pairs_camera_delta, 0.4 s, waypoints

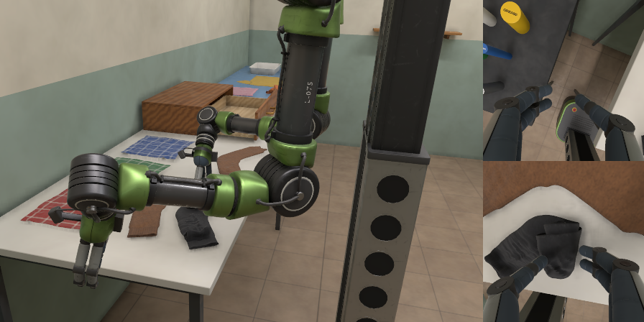R -131 98 1319, -7 98 17, 17 -15 97, 48, tips 0 -33 146, 12 32 147, -12 32 147. L -285 211 778, -24 90 35, -3 -37 93, 34, tips 0 26 145, 12 -25 147, -12 -25 147. Base. Camera 642, 3 -93 -37

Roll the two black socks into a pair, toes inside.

R: position x=+0 y=+28 z=+19 rotation rx=+1.0 ry=+1.9 rz=+0.4 grip=+1 thumb thumb_x=+0 thumb_y=+0 thumb_z=+0 index index_x=+0 index_y=+0 index_z=+0 middle middle_x=+0 middle_y=+0 middle_z=+0 | L: position x=+0 y=+0 z=+0 grip=+1 thumb thumb_x=+0 thumb_y=+0 thumb_z=+0 index index_x=+0 index_y=+0 index_z=+0 middle middle_x=+0 middle_y=+0 middle_z=+0 | base forward=+0 left=+0 turn_left=+0.0
